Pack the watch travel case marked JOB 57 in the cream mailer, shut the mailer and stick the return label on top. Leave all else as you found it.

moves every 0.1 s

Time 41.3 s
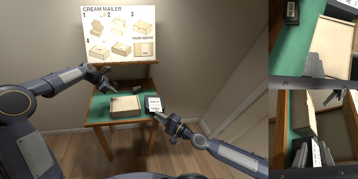C542 R531628342430513570500402518024e633604255 L471619376555582519533500406000e422552291

hold
R500500499 L499499499
hold
hold
R500499499
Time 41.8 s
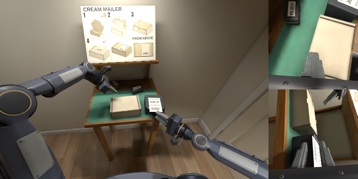C542 R532629342430512570501402518024e633608253 L471619376554582519534499406000e423551291

hold
L499499499
R499499499501500500500
hold
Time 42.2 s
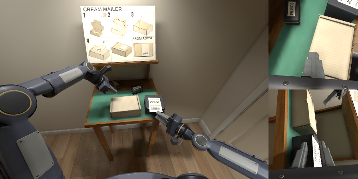C542 R532629342430512570501402518024e633608253 L471619376554582519533499406000e423551291

hold
hold
R500500501
R500500504500500499495
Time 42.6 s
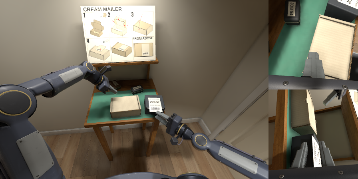C542 R532629342429512570501401517024e633609253 L471619376554582519533499406000e423551291

R499500509
R499500512500501500492
R499501512
R500501510
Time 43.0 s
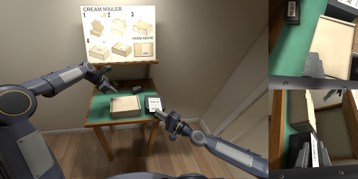C542 R532629347430512570500401517016e633608258 L471619376554582519533499406000e423551291

R500500506
R500499502
R499499500
R499499500500500499484
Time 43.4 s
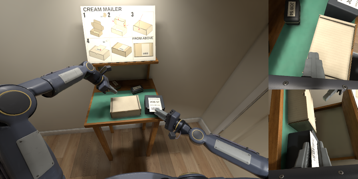C542 R532629349430512570500401517016e633608260 L471619376554582519533499406000e423551291

hold
R500499499
hold
hold
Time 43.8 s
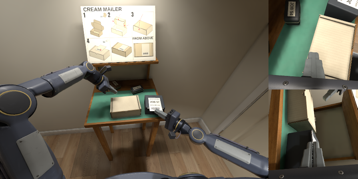C542 R532629349430512571500401517000e633608260 L471619376554582519533499406000e423551291

hold
R500499498499500500500
R500496498
R498490499
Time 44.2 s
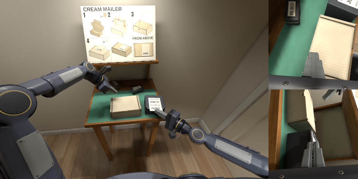C542 R532628349430512570500402518000e633607260 L471619376554582519533499406000e423551291

R495483499500499500500
R488478500500498500500
R482475502500498500500
R473476505500497500500
